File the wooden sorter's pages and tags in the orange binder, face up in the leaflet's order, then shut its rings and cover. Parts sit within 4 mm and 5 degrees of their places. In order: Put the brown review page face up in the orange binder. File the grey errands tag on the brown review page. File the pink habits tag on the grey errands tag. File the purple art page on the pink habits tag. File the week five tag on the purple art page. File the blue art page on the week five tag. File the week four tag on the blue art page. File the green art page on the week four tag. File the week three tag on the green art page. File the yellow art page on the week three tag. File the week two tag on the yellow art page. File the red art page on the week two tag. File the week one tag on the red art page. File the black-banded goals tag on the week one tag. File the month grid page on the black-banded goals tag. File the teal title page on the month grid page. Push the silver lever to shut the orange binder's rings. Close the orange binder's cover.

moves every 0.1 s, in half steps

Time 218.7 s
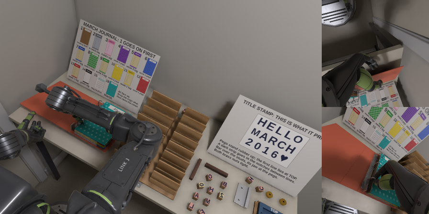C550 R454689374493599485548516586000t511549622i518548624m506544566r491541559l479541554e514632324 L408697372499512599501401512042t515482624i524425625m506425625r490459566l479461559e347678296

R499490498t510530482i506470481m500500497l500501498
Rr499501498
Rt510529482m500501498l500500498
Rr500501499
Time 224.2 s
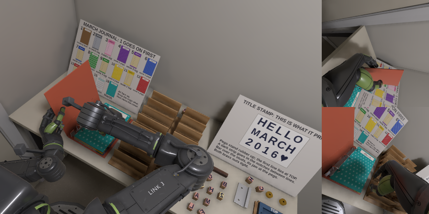C550 R486674356496600494546508588010t515529624i515565625m506543574r490540566l478539560e543622303 L438671368521470593572440465041t515482624i524425625m506425626r490459566l479461559e377686306

R584466459506498498500 L538504481514510533500e511500509
R582466459505500496500 L529514485514508533500m500500499
R583464461505500496500 L518520491514506533500
R581466462503498497500e542468400 L508524493510502535500
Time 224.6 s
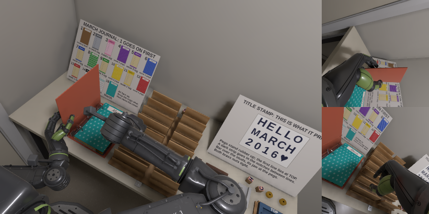C550 R503667348497600498546503589010t515529624i515565625m506543574r490540566l478539560e555617283 L444674365533468589581461456041t515482624i524425625m506425625r490459566l479461559e378686308

R578468461503498497500e534468396 L503522495506498536500
R559474468504498499500 L502518493502494535500
R538482481 L504516493498492536500
R516490491501500498500 L508512493498492536500
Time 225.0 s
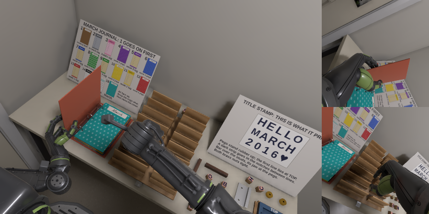C550 R517662341498600500544501590010t515529624i515565625m506543574r490540566l478539560e560612265 L446679363538477590591489459042t515482624i524425625m506425625r490459566l479461559e378686308

L510508493498492536500
R498498501 L515508494499494538500e515500502
L517508493499494538500e514500504
L516508491498496536500e513500502
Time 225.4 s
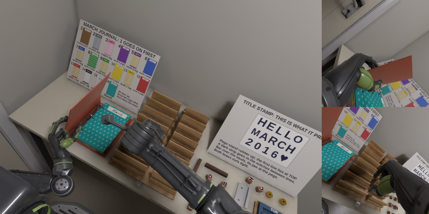C550 R517662341499600500544500590010t515529624i515565625m506543574r490540566l478539560e560612264 L449682362538487591592512463042t515482624i524425625m506425625r490459566l479461559e381686307

L516508491498496536500
L514510492499498538500
L514514492499498538500
L512514492499500538500
